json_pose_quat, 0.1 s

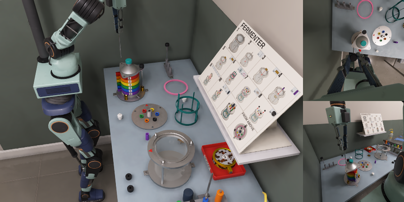R 329 127 402, 0 -1 -100, 38 -92 1, 25. Base. Camera 235 -1204 1065, 15 73 -67, 98 -20 0
{"arm": {"position": [0.329, 0.127, 0.402], "rotation": [0.003, 0.981, 0.194, -0.002], "gripper": 0.025}, "base": [0.000, 0.000, 0.000]}

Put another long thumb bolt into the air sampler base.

{"arm": {"position": [0.329, 0.128, 0.387], "rotation": [-0.001, 0.982, 0.189, 0.000], "gripper": 0.000}}
